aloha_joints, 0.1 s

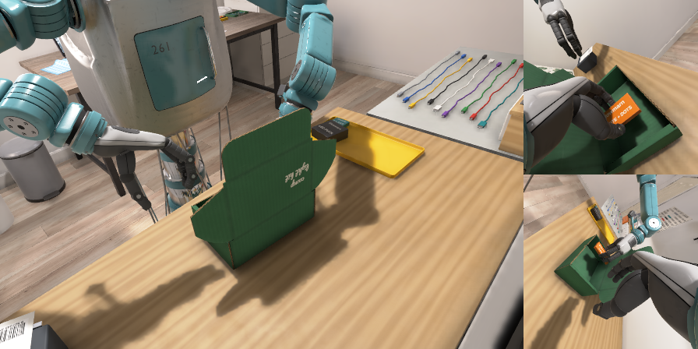R joints 62 77 -67 116 100 -41 -56, 451 -274 180, 36 2 -93, 21 97 11, 60, tips 15 9 125, 21 84 125, 4 84 125. L joints 82 5 -96 59 112 -52 -55, 495 -70 97, 0 0 -100, 13 99 0, 40, tips 15 -20 124, 21 -74 125, 4 -75 125. Torso joints 350. Base. Camera 901 -465 537, -59 54 -60, 72 69 -8
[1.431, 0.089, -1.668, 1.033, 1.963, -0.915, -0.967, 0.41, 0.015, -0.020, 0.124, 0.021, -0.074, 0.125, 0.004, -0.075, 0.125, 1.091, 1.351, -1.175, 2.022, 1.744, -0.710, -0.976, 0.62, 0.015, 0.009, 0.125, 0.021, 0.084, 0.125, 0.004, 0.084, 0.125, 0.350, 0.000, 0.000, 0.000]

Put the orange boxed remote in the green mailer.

[1.339, 0.047, -1.655, 0.923, 1.943, -0.896, -1.060, 0.26, 0.016, -0.034, 0.122, 0.021, -0.065, 0.124, 0.004, -0.069, 0.124, 1.091, 1.352, -1.175, 2.023, 1.743, -0.710, -0.976, 0.62, 0.016, 0.010, 0.125, 0.021, 0.084, 0.125, 0.004, 0.084, 0.125, 0.349, 0.000, 0.000, 0.000]
